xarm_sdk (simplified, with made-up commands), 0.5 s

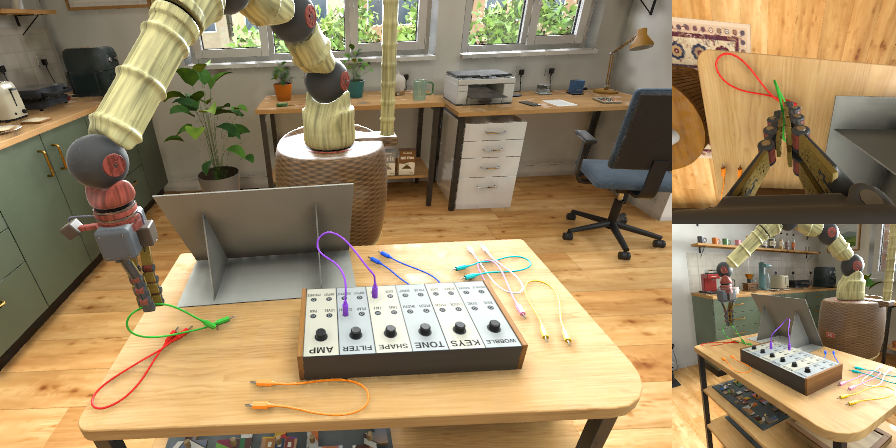R 635 -361 117, -1 0 -100, -99 -11 1, 2. Base. Camera 1210 -8 576, -88 1 -48, 3 100 -4
arm.set_servo_cartesian([634.5, -360.8, 117.4, 179.2, 0.1, -83.6])
arm.set_gripper_position(12)
base.move(0.0, 0.0, 0.0)

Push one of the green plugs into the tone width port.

arm.set_servo_cartesian([674.8, -332.4, 62.8, 179.4, -0.1, -90.9])
arm.set_gripper_position(0)
base.move(0.0, 0.1, 0.0)
